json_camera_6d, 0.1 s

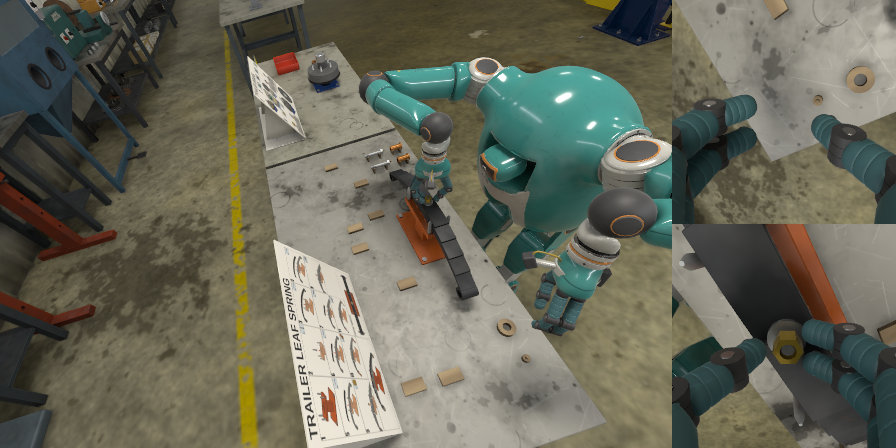R 275 -80 892, 16 62 77, -97 -5 25, 23, tips 0 -20 145, 12 19 146, -12 20 146. L 392 169 574, -5 79 61, 36 -56 75, 35, tips 0 27 146, 12 -25 147, -12 -25 147. Base. Camera 864, -17 -62 -77
{"right": {"position": [0.275, -0.080, 0.892], "rotation": [-0.196, 0.782, -0.591, -0.967, -0.053, 0.250], "gripper": 0.023, "thumb": [0.000, -0.020, 0.145], "index": [0.012, 0.019, 0.146], "middle": [-0.012, 0.020, 0.146]}, "left": {"position": [0.392, 0.169, 0.574], "rotation": [-0.933, -0.256, 0.255, 0.358, -0.561, 0.746], "gripper": 0.035, "thumb": [0.000, 0.027, 0.146], "index": [0.012, -0.025, 0.147], "middle": [-0.012, -0.025, 0.147]}, "base": [0.000, 0.000, 0.000]}

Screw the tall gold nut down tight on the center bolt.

{"right": {"position": [0.274, -0.080, 0.892], "rotation": [0.289, 0.712, -0.640, -0.943, 0.327, -0.062], "gripper": 0.023, "thumb": [0.000, -0.020, 0.145], "index": [0.012, 0.019, 0.146], "middle": [-0.012, 0.020, 0.146]}, "left": {"position": [0.392, 0.169, 0.574], "rotation": [-0.933, -0.256, 0.254, 0.358, -0.561, 0.746], "gripper": 0.035, "thumb": [0.000, 0.026, 0.146], "index": [0.012, -0.025, 0.147], "middle": [-0.012, -0.025, 0.146]}, "base": [0.000, 0.000, 0.000]}
